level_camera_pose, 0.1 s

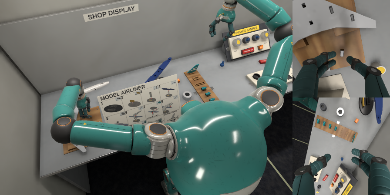R 377 570 841, 1 100 -1, -70 1 71, 52, tips 0 -35 146, 12 34 146, -12 34 146. L -370 867 553, 0 100 -5, 1 5 100, 25, tips 0 22 145, 12 -21 147, -12 -21 147. Base. Camera 930, -3 80 60, 100 3 0
R594642460501600499430501571052t500500500i500500500m500500500 L407717388500600495501505600025t500500500i500500500m500500500 B500500500

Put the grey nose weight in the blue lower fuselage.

R594643460501600499430501571052t500501499 L407722389500600495501505600025t500500501
